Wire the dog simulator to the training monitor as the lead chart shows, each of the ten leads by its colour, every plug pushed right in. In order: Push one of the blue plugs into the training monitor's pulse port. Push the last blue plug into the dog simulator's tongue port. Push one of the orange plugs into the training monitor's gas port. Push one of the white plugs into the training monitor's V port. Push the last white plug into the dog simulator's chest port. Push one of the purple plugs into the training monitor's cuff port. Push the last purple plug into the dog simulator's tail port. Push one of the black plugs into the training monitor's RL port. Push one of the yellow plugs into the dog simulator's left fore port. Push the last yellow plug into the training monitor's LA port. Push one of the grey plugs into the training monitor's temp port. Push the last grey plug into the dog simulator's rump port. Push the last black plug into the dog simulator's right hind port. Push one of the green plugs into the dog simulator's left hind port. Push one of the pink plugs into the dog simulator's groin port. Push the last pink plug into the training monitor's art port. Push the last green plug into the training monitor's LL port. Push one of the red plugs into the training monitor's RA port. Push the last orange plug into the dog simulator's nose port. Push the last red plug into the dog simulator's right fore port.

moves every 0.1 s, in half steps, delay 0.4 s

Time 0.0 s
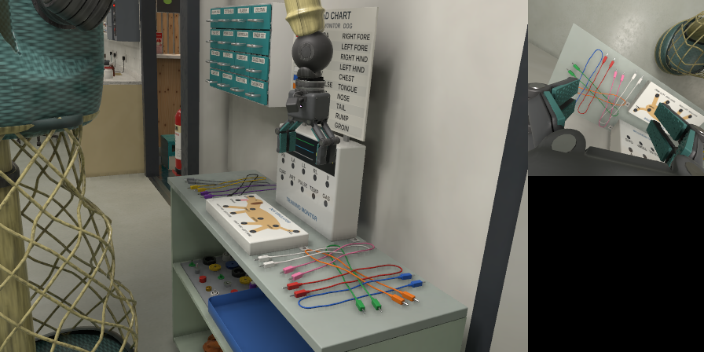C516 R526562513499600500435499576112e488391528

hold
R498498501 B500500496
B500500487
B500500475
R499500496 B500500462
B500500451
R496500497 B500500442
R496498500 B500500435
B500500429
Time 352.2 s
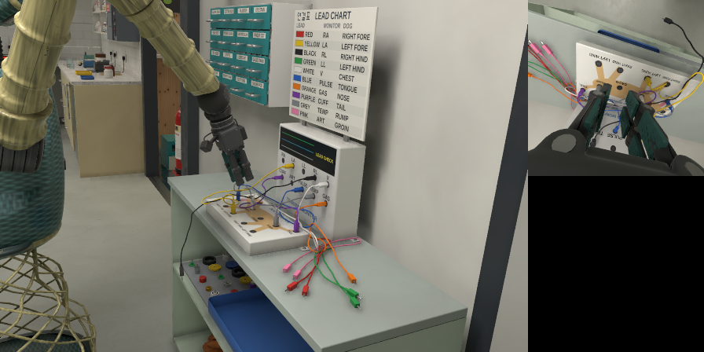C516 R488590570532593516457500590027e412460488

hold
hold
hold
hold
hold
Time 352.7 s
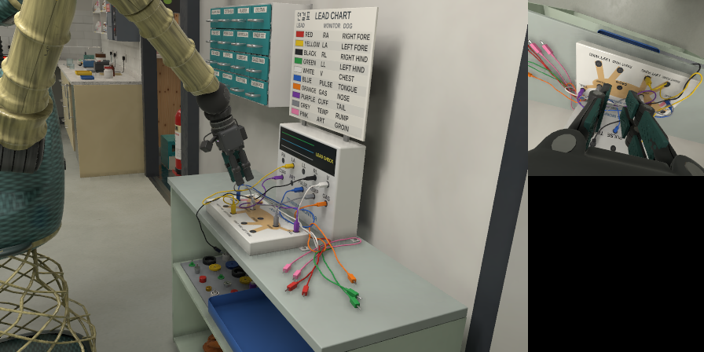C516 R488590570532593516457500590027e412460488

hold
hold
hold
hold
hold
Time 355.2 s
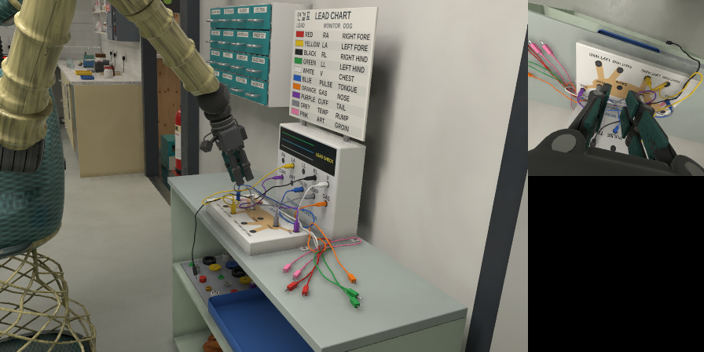C516 R488590570532593516457500590027e412460488

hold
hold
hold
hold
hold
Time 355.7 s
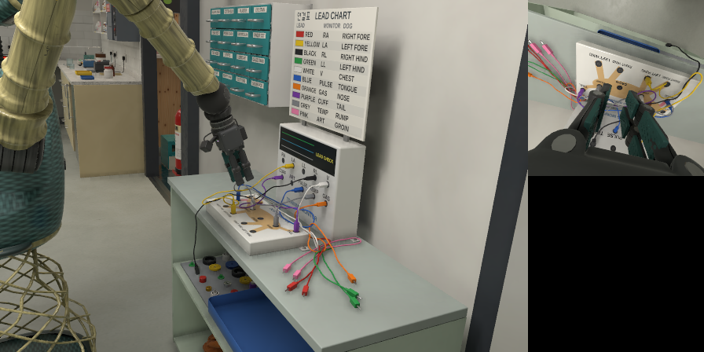C516 R488590570532593516457500590027e412460488

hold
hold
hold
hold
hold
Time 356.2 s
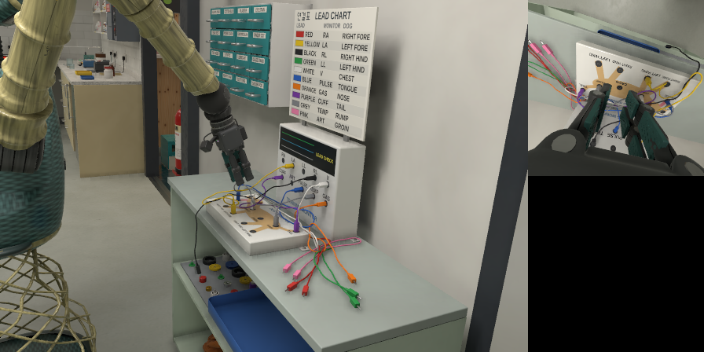C516 R488590570532593516457500590027e412460488

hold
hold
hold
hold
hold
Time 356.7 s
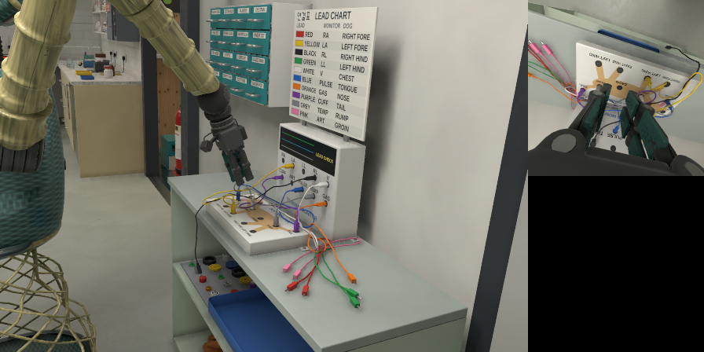C516 R488590570532593516457500590027e412460488

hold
R490496502500500502500e521538444
R486490500e536580389
R490488492500500500500e536592387
R488488494e527580412
R484488500e521568432
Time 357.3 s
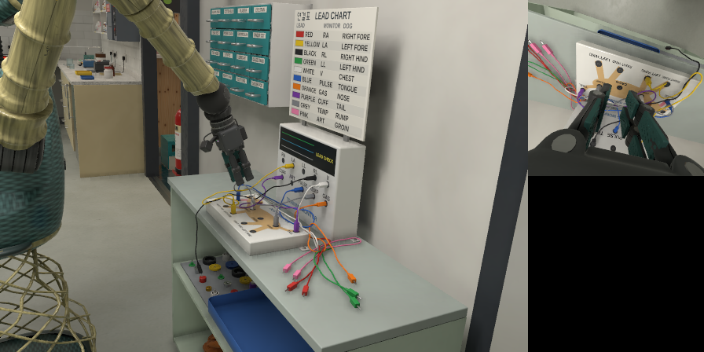C516 R487590571532593516457500590027e414463483

R458488505e519572434
R430490509e519578436
R420516521496502500500e538566471
R423546539492504502500e558530525
R435562549486506504500e557472587
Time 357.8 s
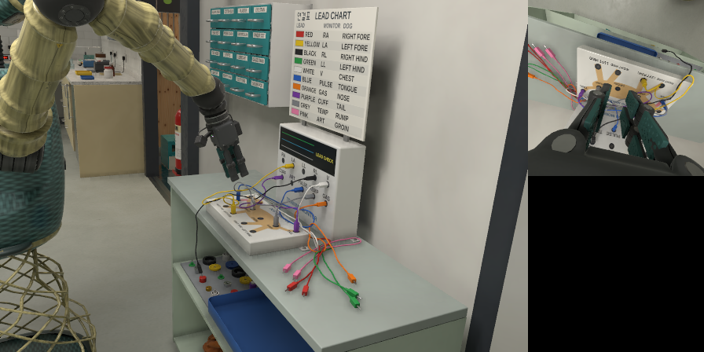C516 R482586570532593516457500590027e421486458

R443564551478508506500e554434633
R449562547476510504500
R455566543476510502500
R459568541476510500500e545460675
R459568541476508494500e543478679
